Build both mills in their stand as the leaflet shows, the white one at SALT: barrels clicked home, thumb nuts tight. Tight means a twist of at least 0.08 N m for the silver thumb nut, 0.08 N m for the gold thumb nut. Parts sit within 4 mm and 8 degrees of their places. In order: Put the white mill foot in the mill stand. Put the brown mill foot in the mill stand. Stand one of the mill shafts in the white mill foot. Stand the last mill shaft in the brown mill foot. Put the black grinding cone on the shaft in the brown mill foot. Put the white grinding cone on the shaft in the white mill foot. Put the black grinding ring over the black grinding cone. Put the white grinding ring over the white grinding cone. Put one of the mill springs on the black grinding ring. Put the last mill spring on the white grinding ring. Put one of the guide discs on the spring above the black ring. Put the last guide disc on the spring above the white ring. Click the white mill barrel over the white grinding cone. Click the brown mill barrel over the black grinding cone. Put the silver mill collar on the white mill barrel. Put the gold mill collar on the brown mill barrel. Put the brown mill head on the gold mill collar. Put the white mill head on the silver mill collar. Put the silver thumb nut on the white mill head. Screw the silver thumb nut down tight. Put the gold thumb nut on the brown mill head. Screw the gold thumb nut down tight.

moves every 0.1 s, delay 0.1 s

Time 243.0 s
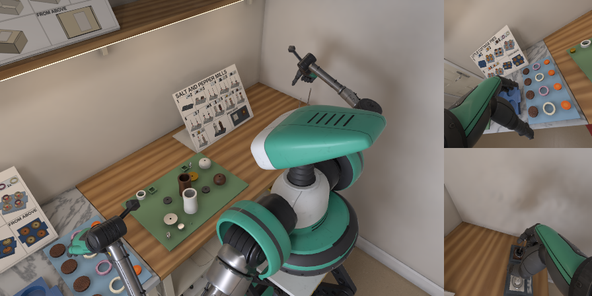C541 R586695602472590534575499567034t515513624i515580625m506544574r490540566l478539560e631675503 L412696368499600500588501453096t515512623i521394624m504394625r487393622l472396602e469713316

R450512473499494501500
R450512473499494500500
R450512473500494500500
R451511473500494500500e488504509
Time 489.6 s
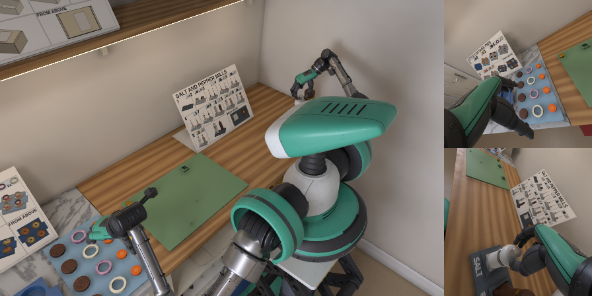C541 R593709593500600500401500489034t515522624i524571625m507572625r490540566l479539560e629678519 L422696378499600500588501453096t515512623i521394624m504394625r487393622l472396602e479712326

R500500500500500500500
hold
Rt500503500i500498500m500497500
R500499500t500505500i500496500m500495500
Rm500495500
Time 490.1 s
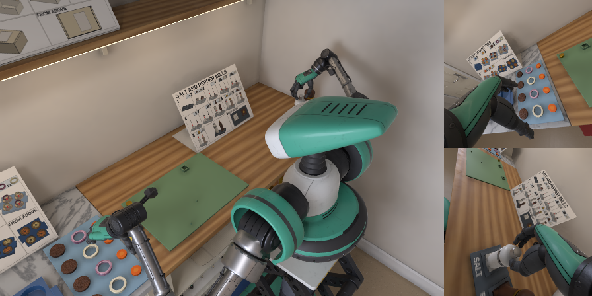C541 R593709593500600500401500488033t515523624i524571625m507571625r490540566l479539560e629678520 L422696378499600500588501453096t515512623i521394624m504394625r487393622l472396602e479712326

Rt500504500i500496500m500495500
Rt500504500i500496500m500495500
Rt500504500i500496500
Rt501505499i500499500m500497499r500500499
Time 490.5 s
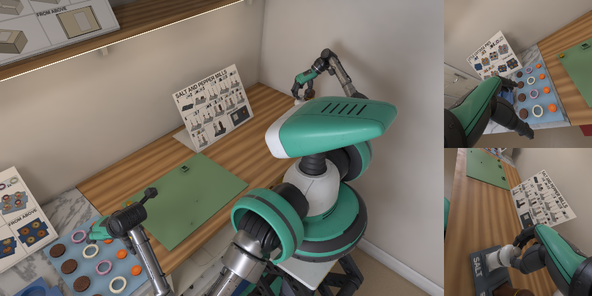C541 R593709593500600500401500488021t515528624i524565625m507564626r490540566l479539560e629678520 L422696378499600500588501453096t515512623i521394624m504394625r487393622l472396602e479712326

Rt502515495i499495498m499493496r500500497l500501498
R500500500500503500500t502522492i498491497m499489495l501500497
R500500501500520500500t501518494i499493498m499490496r500500497l501501497
R500499501500539500500i499492498m500489496r500500497l501501497
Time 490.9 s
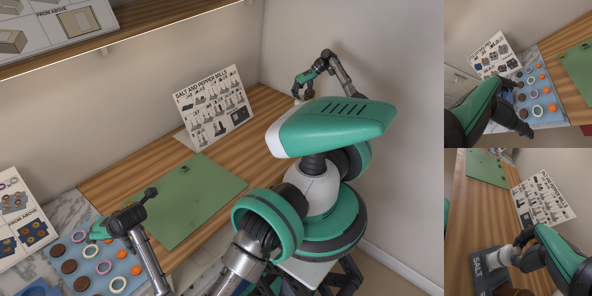C541 R593709593500600500401500489016t516532624i523563624m506564625r490540564l479539558e629678519 L422696378499600500588501453096t515512623i521394624m504394625r487393622l472396602e479712326

R501499499500548500500i499493498r500500497
R500499499501550500500t501516495m500490496r500500497l500500498e539476468
R499499500501550500500t501515495i499495498r500500497l500500498
R498499500501550501500t500514496i499495499m499491497l500500498
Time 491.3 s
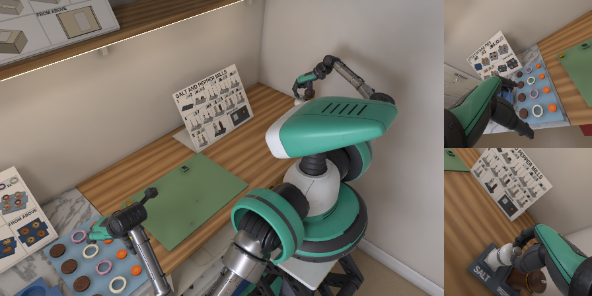C541 R593709593501600500413501549016t515532624i523562624m507563625r491540561l479540555e647671508 L422696378499600500588501453096t515512623i521394624m504394625r487393622l472396602e479712326

R498499500501550501500t500513496i499496499r500501498l500501498
R499499501501550500500m499492497l500501498
R499499501501550500500t500512497i500496499r499501498
R499499501501550500500t500511497r499501499l500501499
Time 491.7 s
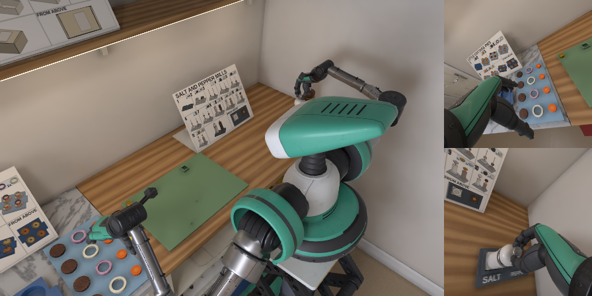C541 R592709593500600500467500594016t515531624i523562625m506563625r491540558l479541552e651665502 L422696378499600500588501453096t515512623i521394624m504394625r487393622l472396602e479712326

R500499502500550500500i500497499
R500500502500551500500t501510497m500493497r500502499
R500500501500551499500i499498499
R500500500499547499500t501509498
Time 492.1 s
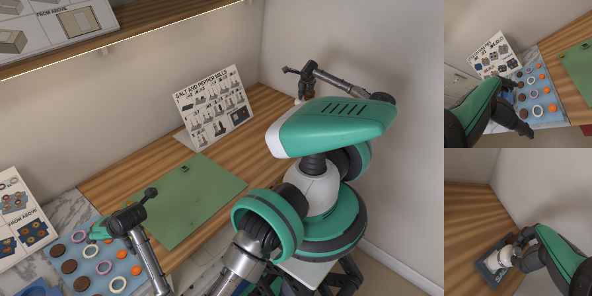C541 R592709593499600500538500593017t514531624i524562625m506563625r490542557l478542551e644672510 L422696378499600500588501453096t515512623i521394624m504394625r487393622l472396602e479712326

R499500499499530499500
R499500499499512499500t501511497i500497499
hold
hold
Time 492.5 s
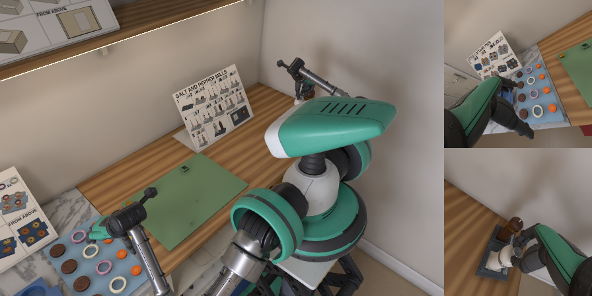C541 R592709594499600500574500567017t514531624i523562624m506563625r490543556l478542551e633681517 L422696379499600500588501453096t515512623i521394624m504394625r487393622l472396602e479712326

hold
hold
Rt500506499i500499500m500496499
Rt500499500i500501500m500499500
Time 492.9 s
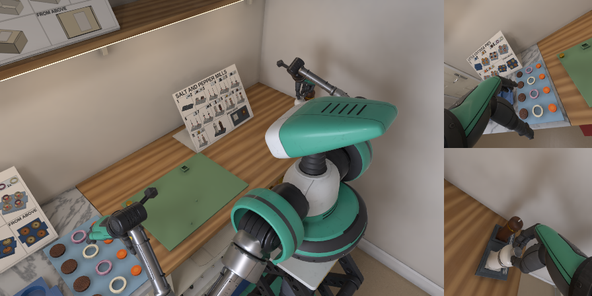C541 R592709594500600500574500567017t514531624i524562624m506563625r490543556l478542551e632681518 L422696378499600500588501453096t515512623i521394624m504394625r487393622l472396602e479712326

Rm500501500
Rt500499500i500502500m500502500
Rt500499500i500502500m500502500
Rt500497500i500503500m500503500
Rt500494500i500506501m500505500r500500503l500498502
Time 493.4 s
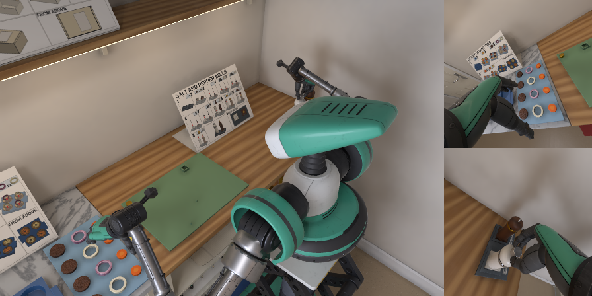C541 R592709594500600500574500567022t514528624i524565625m506566625r490543556l478542551e632681518 L422696378499600500588501453096t515512623i521394624m504394625r487393622l472396602e479712326

Rt501495500m500505500r500499504l500499503
Rr500498507l501498506
Ri500502500
Rt500499500r500501503l500500503
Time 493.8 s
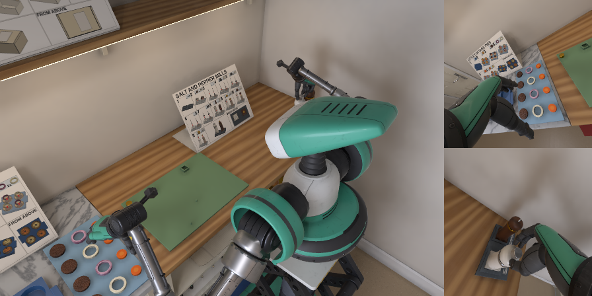C541 R592709594500600500574500567032t515523624i524570626m506571625r490541562l479540556e632681518 L422696378499600500588501453096t515512623i521394624m504394625r487393622l472396602e479712326

Rr500500502l500500502
R501499500500489500500r500500502
R501499500500470500500
R501499499500456500500r500499501l500500501
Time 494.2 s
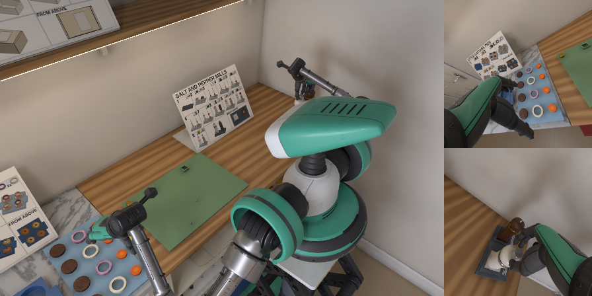C541 R592709594500600500566500575034t515522624i524571625m506571625r490541565l479539559e634681517 L422696379499600500588501453096t515512623i521394624m504394625r487393622l472396602e479712326

R500499498500451501500
R500499498500450501500e529469472
R500499499500450501500
R500499500500450501500
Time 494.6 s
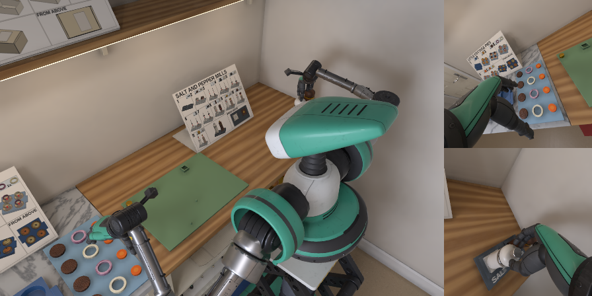C541 R592710593501600499502500600034t515522624i524571625m506571625r490540566l478539559e648668506 L422696378499600500588501453096t515512623i521394624m504394625r487393622l472396602e479713326

R501499500500451501500
R502499500500452502500
R502499500500451502500
R501500500500450501500
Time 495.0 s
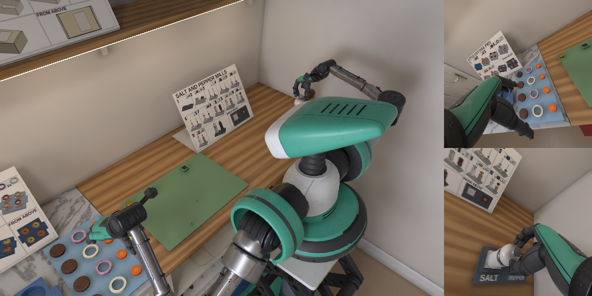C541 R593709593501600500437501578034t515522624i524571625m506571625r490540566l478539559e651666502 L422696378499600500588501453096t515512623i521394624m504394625r487393622l472396602e479713326

R500500500500450501500
R499500500500450501500
R500500500499450501500
R500500499499459500500
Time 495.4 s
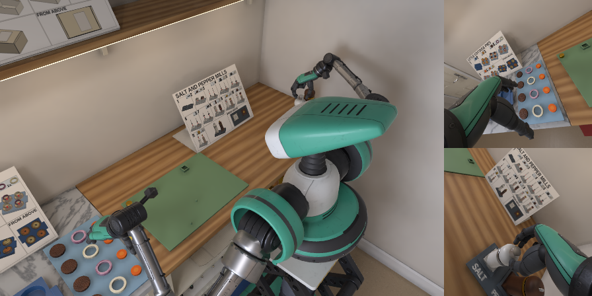C541 R593709593500600501403500526034t515522624i524571625m506571625r490540566l478539559e642674512 L422696378499600500588501453096t515512623i521394624m504394625r487393622l472396602e479713326

R499501498499478500500
R500500499499493499500
R501499499
hold
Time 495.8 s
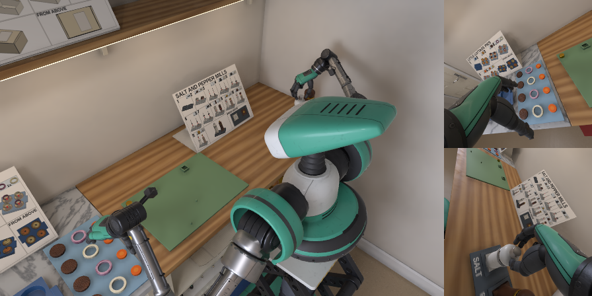C541 R593709593499600500401499488034t515522624i524571625m506571625r490540566l478539559e629679520 L422696378499600500588501453096t515512623i521394624m504394625r487393622l472396602e479713326

hold
hold
Rt500505500i500495500m500495500
hold
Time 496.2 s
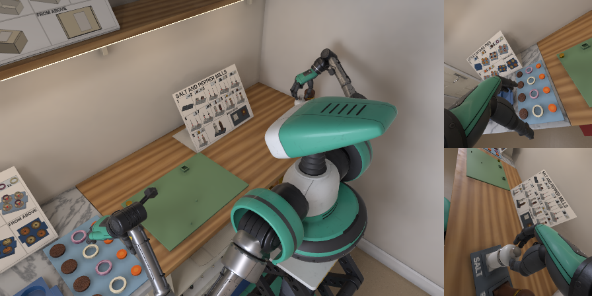C541 R593709593500600500401500488034t515522624i524571625m506571625r490540566l478539559e628679520 L422696378499600500588501453096t515512623i521394624m504394625r487393622l472396602e479713326

Rt500505500i500495500m500495500
Rt500504500i500495500m500495500
Rt500504500
Rt501506498i500497499m500496498
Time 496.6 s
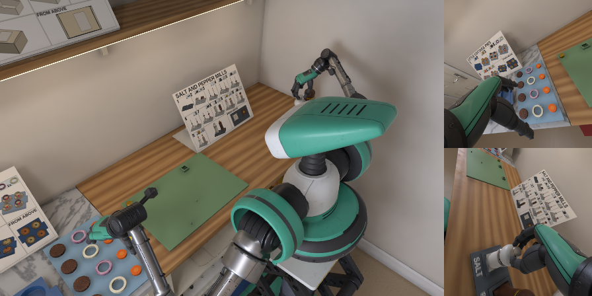C541 R593709593500600500401500488022t515528624i524565625m506565626r490540566l478539559e628679520 L422696378499600500588501453096t515512623i521394624m504394625r487393622l472396602e479713326

Rt501514496i499494498m500493497r500500497l501500498
Rt502518494i499492497m500492496
R500500500501509500500r500500497l501500497
R500499500501528500500t501516495i499492498m499491497r500500497
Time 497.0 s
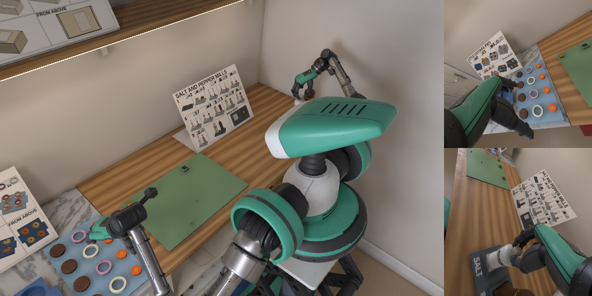C541 R593709593500600500401500489016t516531624i524562625m506563625r490540563l479540558e628679520 L422696378499600500588501453096t515512623i521394624m504394625r487393622l472396602e479713326

R500499500500543500500t501513496i499494498m499492497r500500497l500500498
R500499499500549500500t501515495i498493498m499491497r500500497l500500498
R499499499501551501500t501514496i498494498m500492497r500500497l500500498e534472470
R498499500501551501500l500501498
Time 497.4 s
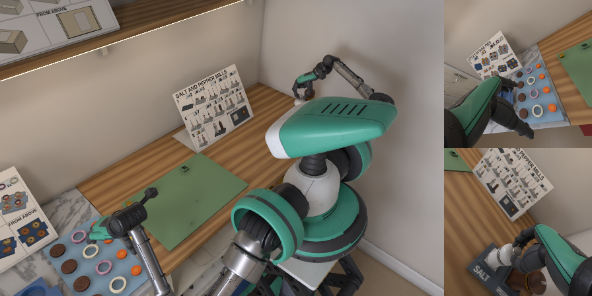C541 R593709593501600500412501547016t515531624i524562625m506563625r490540560l479540555e645672509 L422696378499600500588501453096t515512623i521394624m504394625r487393622l472396602e479713326

R498499501501550501500t501513496m500493497r500501498l500501498
R499500500501548500500i500495499l500501498
R499499500501548500500t501512497m500493498r500501498l500501498
R499499501501549500500r499501499
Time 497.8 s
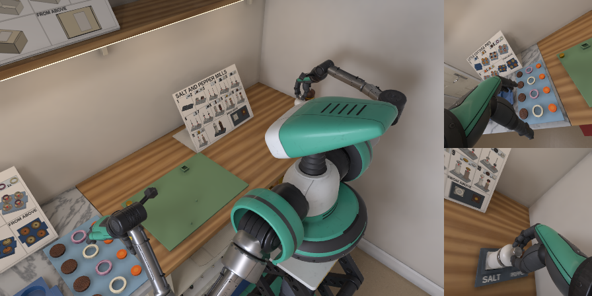C541 R592710593500600500464500593016t515531624i524562625m506563625r490541558l478541552e651664502 L422696378499600500588501453096t515512623i521394624m504394625r487393622l472396602e479713326

R499499502501550500500r499501499l500501499
R500500502500550500500t501510497i499496499m500494498r499502499
R500500501500550500500t501509498i499497499m500495498
R500500501500551499500t501508498i499498499m500496498
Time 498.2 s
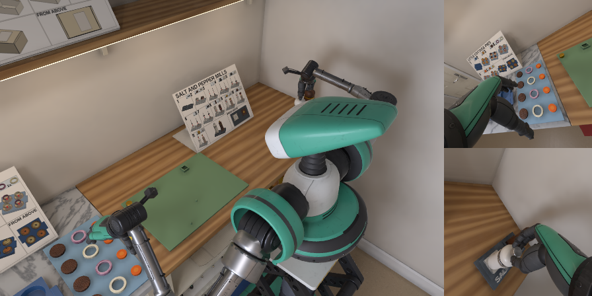C541 R592709593499600500534500594017t514530624i524562625m507563625r490542556l478542551e646669508 L422696378499600500588501453096t515512623i521394624m504394625r487393622l472396602e479713326

R500500500499543499500t501507498e460533526
R499500499499524499500i500498499
Rt502508498m499495498
Rt502510497i499497499m499494498
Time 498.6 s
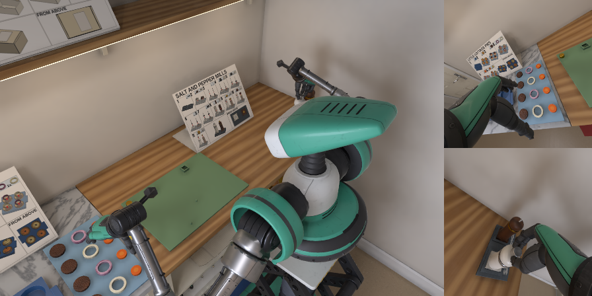C541 R592709594499600501574500567017t514530624i524562625m507564625r490543556l478542551e633681517 L422696379499600500588501453096t515512623i521394624m504394625r487393622l472396602e479712326

Rt502512497i499496499m499493498
Ri499495499
Rt502511497m500494498
Rt501504499i500498500m500497499
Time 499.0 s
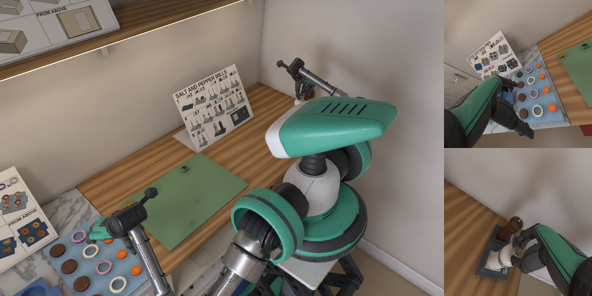C541 R592709593500600500574500567017t515531624i523562625m506563625r490543556l478542551e632682517 L422696378499600500588501453096t515512623i521394624m504394625r487393622l472396602e479712326

Rt500499500i500501500m500501500
Rt500499500i500502500
Rt500498500i500502500m500502500
R500500500500501500500t500498500i500503500m500503500
Rt500496500i500505500m500505500
Rt500495500i500506500m500505500r500499502l500500503
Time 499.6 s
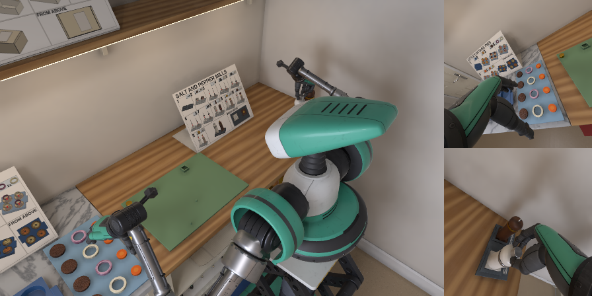C541 R592709593500600500575500567023t515528624i524565625m506567626r490543556l478542551e632682518 L422696378499600500588501453096t515512623i521394624m504394625r487393622l472396602e479712326

Rr500498506l501498505
Rt500497500r500499505l501498506
R500500500500498500500i500501500l500499503
R500500500500483500500m501501500r501498503l500500502
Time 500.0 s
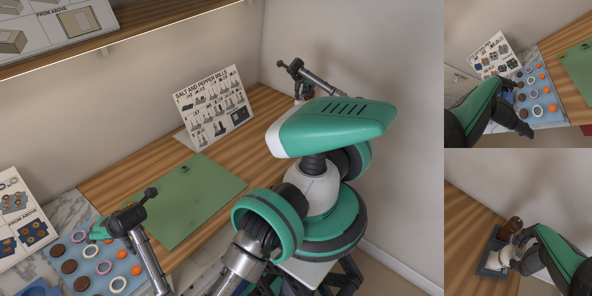C541 R592709593500600500574500567032t515523624i524570625m506571626r490541561l478540556e632682518 L422696378499600500588501453096t515512623i521394624m504394625r487393622l472396602e479712326

R501499500500465500500r501498503l500500502
R501498499500454500500r500499503
R501498498500450501500r500501503l501499502
R500499498500449501500e527468472
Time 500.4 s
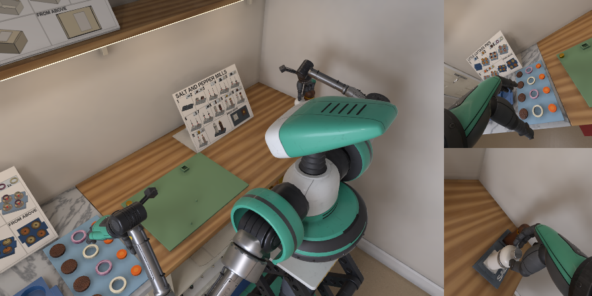C541 R592710593501600500533500594034t515522624i524571625m507572626r490539565l478540559e643674511 L422696378499600500588501453096t515512623i521394624m504394625r487393622l472396602e479712326

R500499499500450501500
R500500500500451501500
R501499500500452501500
R502499500500452501500
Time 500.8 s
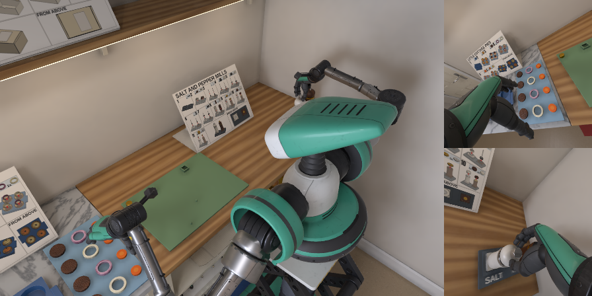C541 R592710593501600500463501593034t515522624i524571625m507572626r490540566l479539560e651664502 L422696378499600500588501453096t515512623i521394624m504394625r487393622l472396602e479713326

R501499500500452501500
R500500500500451501500
R500500500500451501500
R500500500499450501500
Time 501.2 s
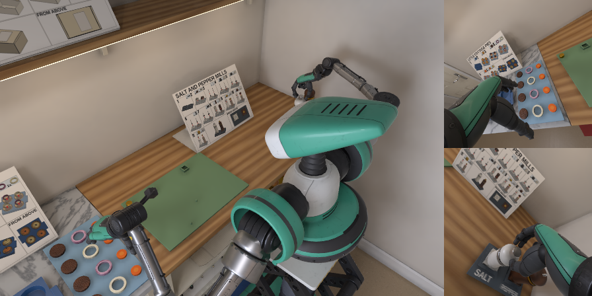C541 R593709593501600500412500547034t515522624i524571625m507572626r490540566l479539560e648669506 L422696378499600500588501453096t515512623i521394624m504394625r487393622l472396602e479713326

R501501500499450500500
R499501499499462500500
R498500498499482500500
hold
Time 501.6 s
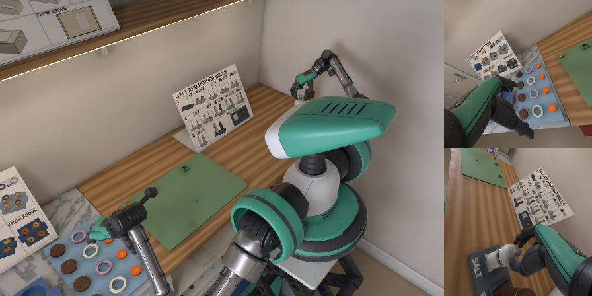C541 R593709593499600501401499489034t515522624i524571625m507572626r490540566l479539560e630679519 L422696379499600500588501453096t515512623i521394624m504394625r487393622l472396602e479713326

hold
hold
hold
Rt500503500i500497500m500496500
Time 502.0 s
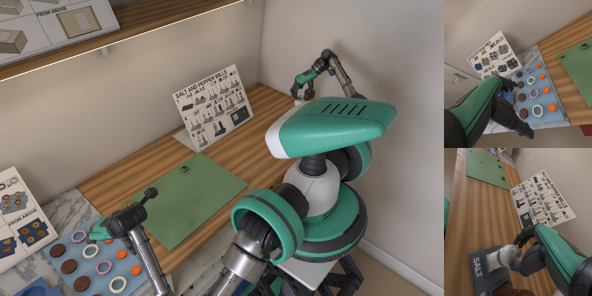C541 R593709592499600500401500488034t515522624i524571625m507572626r490540566l479539560e629679520 L422696378499600500588501453096t515512623i521394624m504394625r487393622l472396602e479713326

R500500500t500504500i500496500m500494500
Rt500504500i500496500
Rt500504500i500496500m500494499
Rt500503500i500496500m500496500
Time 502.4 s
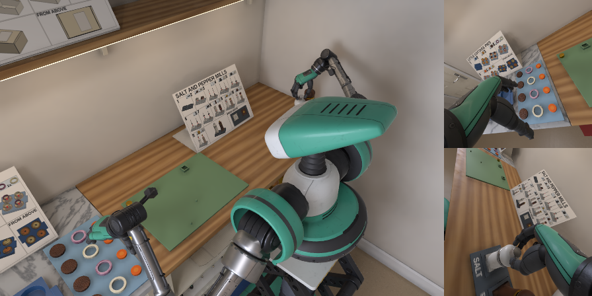C541 R593709593500600500401500488025t515526624i524567625m507566626r490540566l479539560e629679520 L422696378499600500588501453096t515512623i521394624m504394625r487393622l472396602e479713326

Rt500503500i500496500
Rt501500500i499500500
Rt501509498i499497499m499496498r500500498l500500499
Rt501511497i499496498m499495497r500500497l500500497
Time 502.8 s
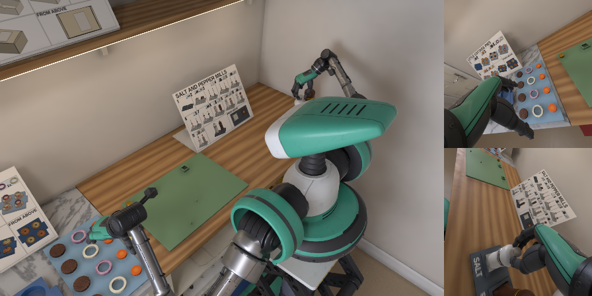C541 R593709593500600500401500488021t515528624i523564625m507563626r490540566l479539560e629679520 L422696378499600500588501453096t515512623i521394624m504394625r487393622l472396602e479713326

Rt500509498i500497499l501500497
R500500500500504500500t501510497i500496499m500495498r500500497
R500499501500522500500t501511497i500495499m500494498r500500497l501500498
R500499501500540500500t501512496l500500498
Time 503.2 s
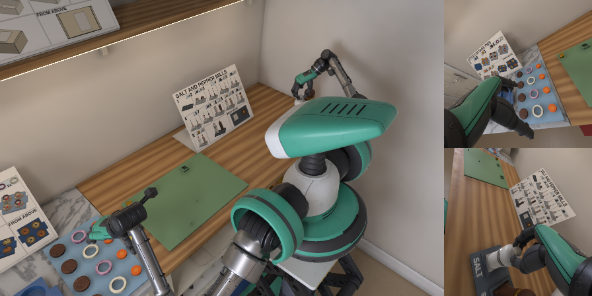C541 R593710593500600500400500494018t515530624i523563625m506563625r491540563l480539557e630679519 L422696378499600500588501453096t515512623i521394624m504394625r487393622l472396602e479713326

R500499499501548500500t501513496i499494498m500493497r499500497l500500498
R499499499501550500500t501514496i499493498m500492497l500500498e538469467
R499499500501549501500t501515495m500491496r500500497l500501498
R498499501501548501500t502516495r500501497l500501498
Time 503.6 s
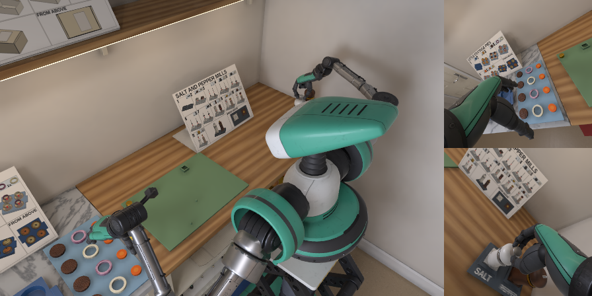C541 R593710593501600500419501558017t515530624i524562625m507563625r490540559l479539554e647670507 L422696378499600500588501453096t515512623i521394624m504394625r487393622l472396602e479712326

R499500500501548501500t502517495i499492498m499490496l500501498
R499499500501548500500t502516496
R499499501501548500500
R499499502501549500500t502514496i498494498m500492497r500502499l500501499
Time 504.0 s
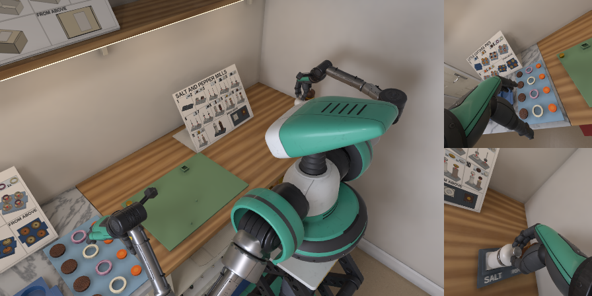C541 R592710593500600500475501597017t514530624i524562625m506562625r490541557l478541552e651663502 L422696378499600500588501453096t515512623i521394624m504394625r487393622l472396602e479712326

R500499502501550500500t502513496i498495498
R500500502500551500500t502511497i499496499m500493498
R500500501500551500500t502510498m499494498
R500500500500548499500
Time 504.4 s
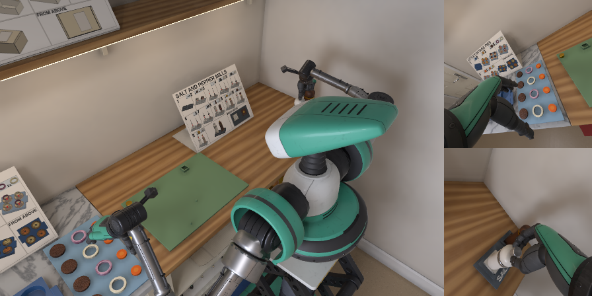C541 R592709593499600500545500590017t515530624i523562625m507562625r490543556l478542551e644671510 L422696378499600500588501453096t515512623i521394624m504394625r487393622l472396602e479712326

R499500499499532499500t501509498i499496499
R499500499499513499500t501508498m500495498
R500500499499503499500t501507498i499497499m500496498
Rt501506498
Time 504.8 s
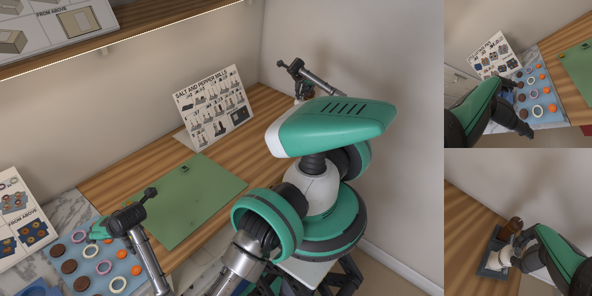C541 R592709594499600501574500567018t515530624i523562625m506562625r490543556l478542551e632683517 L422696379499600500588501453096t515512623i521394624m504394625r487393622l472396602e479712326

Ri500498499
Rt501505499m500497499
Rt500502500i500499500m500499500
Rt500499500i500501500m500501500
Rt500499500m500501500
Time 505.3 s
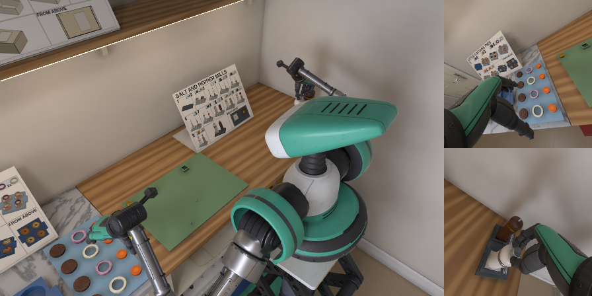C541 R592709593500600500574500567019t515528624i523563625m506563625r490543556l478542551e632683518 L422696378499600500588501453096t515512623i521394624m504394625r487393622l472396602e479712326

Rt500498500i500502500m500502500
Rt500498500i500503500m500503500
Rt500495500i500506500m500506500r500500501l500500501
Ri500506500m500506500r500500503l500499504
Rr500499503l500499503
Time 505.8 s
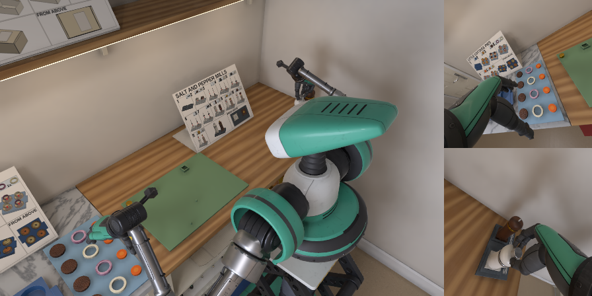C541 R592709593500600500574500567026t514525624i523567625m506567625r490543556l478542551e632683518 L422696378499600500588501453096t515512623i521394624m504394625r487393622l472396602e479712326

Rr500498507l501498505
R500500500500498500500l500500503
R500500500500482500500r499500504l500500503
R501500500500463500500r500500502l500500502
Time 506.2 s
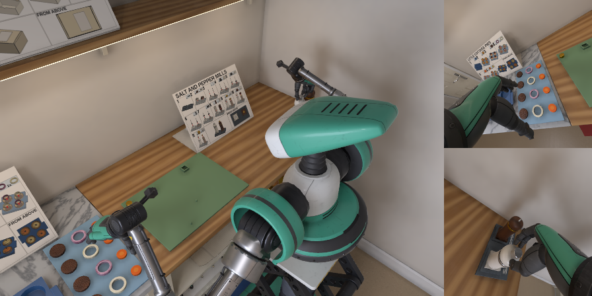C541 R592710593500600500574500568033t514522624i523571625m506571626r490540563l478540556e632683518 L422696378499600500588501453096t515512623i521394624m504394625r487393622l472396602e479712326

R501498499500453501500r500500502
R501497498500450501500e534455470
R500498498500449501500l501500501
R500499499500450502500
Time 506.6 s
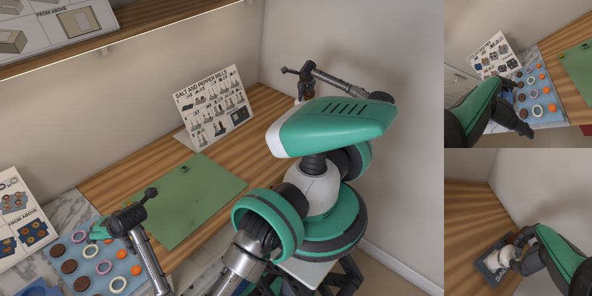C541 R592710593501600499522500598033t514522624i523571625m506571626r490541566l478540558e646668508 L422696378499600500588501453096t515512623i521394624m504394625r487393622l472396602e479712326

R501499500500451502500l500499501
R501499501500452501500l500499501
R502499501501452501500
R501499500500452501500
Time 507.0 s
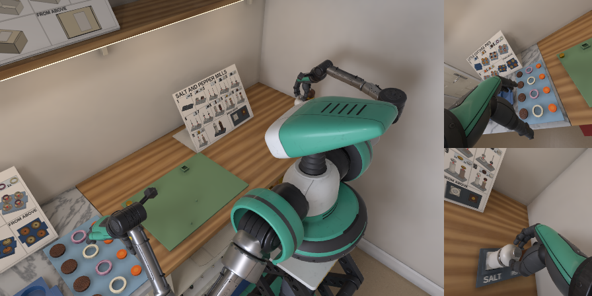C541 R592710593501600499453501588033t514522624i523571625m506571626r490541566l478539560e651663502 L422696378499600500588501453096t515512623i521394624m504394625r487393622l472396602e479712326

R501499500500452501500
R500500500500451501500
R500500500500450501500
R500500500499451500500
